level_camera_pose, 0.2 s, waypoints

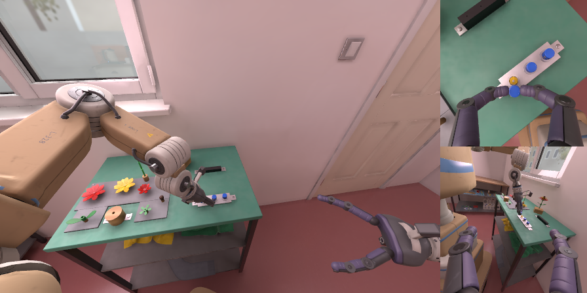R 260 362 162, -94 21 27, 23 -19 95, 126, tips 0 -74 146, 0 74 147. L -71 498 328, 19 91 36, 89 0 -46, 14, tips 0 17 130, 0 -14 130. Base. Camera 530, 0 60 80, 100 0 0
R565591290406521527523481595126t500500500i500500500 L482625332519591536589500454014t500500500i500500500 B500500500

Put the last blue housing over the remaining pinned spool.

R565591291406521527523480595126 L483625334519591536589500454000t500497499i500504499 B499500500
